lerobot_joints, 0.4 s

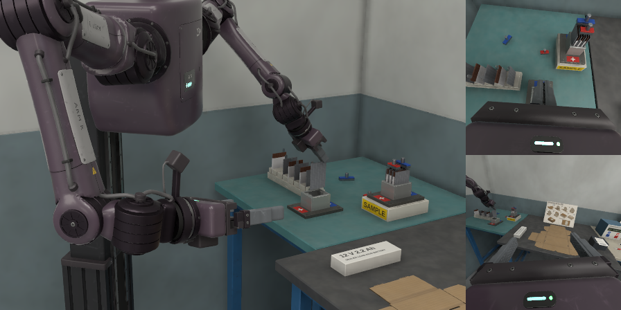R joints 5 113 -80 110 67 49 -105, 343 -375 351, 61 78 -14, 79 -58 20, 110. L joints 51 101 -96 117 -16 -42 -52, 377 529 166, 48 43 -77, 66 -75 0, 2. Torso joints 923. Base. Camera 532 -1297 732, -22 93 -29, 97 23 1
{"right_j1.pos": 5.4, "right_j2.pos": 113.4, "right_j3.pos": -79.7, "right_j4.pos": 110.4, "right_j5.pos": 67.5, "right_j6.pos": 48.8, "right_j7.pos": -105.4, "right_grip.pos": 100, "left_j1.pos": 51.5, "left_j2.pos": 100.8, "left_j3.pos": -96.2, "left_j4.pos": 117.4, "left_j5.pos": -15.5, "left_j6.pos": -41.8, "left_j7.pos": -52.2, "left_grip.pos": 2, "t1.pos": 922.8, "forward.pos": 0.0, "left.pos": 0.0, "turn_left.pos": 0.0}

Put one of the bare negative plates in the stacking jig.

{"right_j1.pos": 5.4, "right_j2.pos": 113.4, "right_j3.pos": -79.8, "right_j4.pos": 110.4, "right_j5.pos": 67.6, "right_j6.pos": 48.9, "right_j7.pos": -105.4, "right_grip.pos": 100, "left_j1.pos": 51.3, "left_j2.pos": 97.7, "left_j3.pos": -96.2, "left_j4.pos": 116.6, "left_j5.pos": -15.9, "left_j6.pos": -43.8, "left_j7.pos": -51.0, "left_grip.pos": 0, "t1.pos": 922.9, "forward.pos": 0.0, "left.pos": 0.0, "turn_left.pos": 0.0}
